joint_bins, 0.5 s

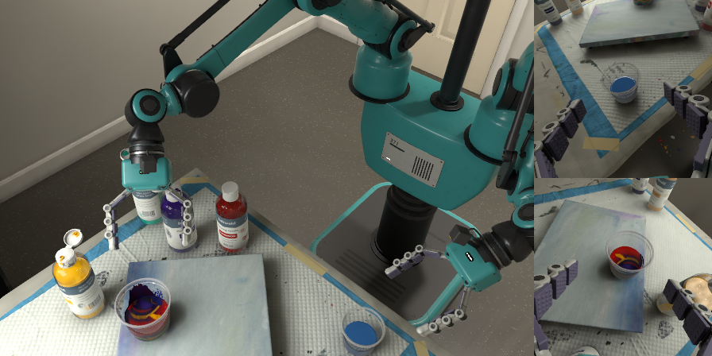R joints 8 55 112 45 64 114, 852 -130 923, 52 57 -64, 73 -68 -1, 116. L joints 26 32 156 51 63 110, 593 254 870, 71 -43 -56, -51 -86 0, 108. Torso joints 67. Camera 1100 394 1644, -51 -48 -71, -69 73 0

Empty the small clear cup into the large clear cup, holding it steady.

127 138 123 127 128 129 255 128 132 129 126 129 128 231 128
